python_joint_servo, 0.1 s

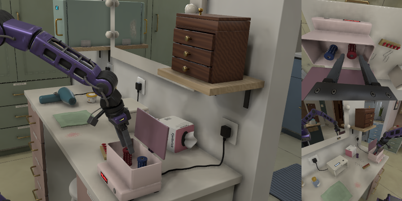R joints -23 50 15 73 1 43 -40, 568 394 113, 10 31 -94, -94 33 0, 46. Torso joints 91. Camera 1233 -294 594, -61 73 -31, 76 65 4
arm.servo_j([-0.394, 0.876, 0.264, 1.270, 0.017, 0.755, -0.706])
arm.gripper.move(0.046)
torso.move(0.091)

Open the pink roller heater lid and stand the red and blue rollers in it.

arm.servo_j([-0.378, 0.806, 0.274, 1.274, 0.023, 0.824, -0.702])
